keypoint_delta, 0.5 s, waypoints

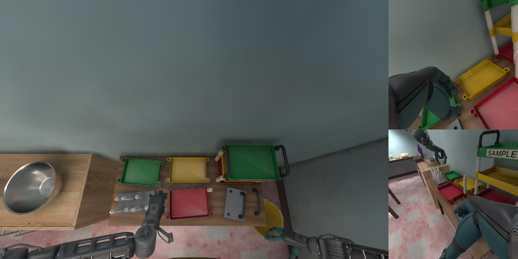R 381 864 -238, -36 78 -50, -71 11 69, 96, tips 15 -12 123, 21 106 124, 4 106 125, -13 107 122. L -149 836 -50, 1 100 2, -1 2 -100, 26, tips 15 -26 124, 24 -67 125, 6 -67 125, -10 -40 66. Base. Head 0 69. Camera 1078, 0 93 36, 100 0 0

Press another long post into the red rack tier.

R500500500t500500500i500500500m500500500r500500500 L335529463499499499499502490t500500500i500500500m500499500r500500500 B500500500 E499500
